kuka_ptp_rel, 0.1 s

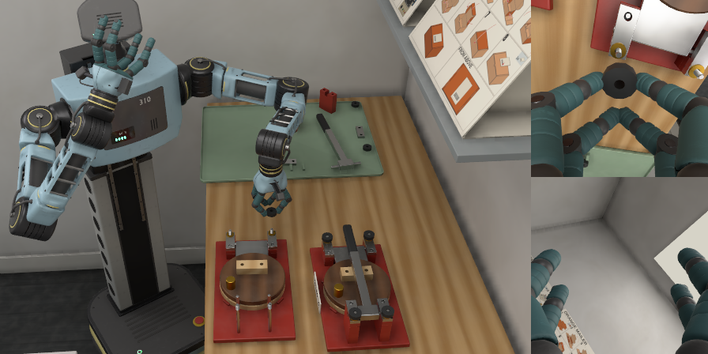R joints 66 28 -26 111 0 28 120, 350 -68 679, -25 60 75, 29 -70 66, 99, tips 19 -58 131, 19 58 131, -19 58 131, -19 -58 131. L joints 81 47 -75 99 88 -103 124, 471 210 145, -9 3 -100, -29 -96 0, 22, tips 18 19 130, 19 -19 131, -19 -5 130, -19 5 130. Torso joints 726. Base. Camera 1540 -517 1282, -65 43 -63, 56 83 0

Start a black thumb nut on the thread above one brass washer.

L: GRIP(7.1)
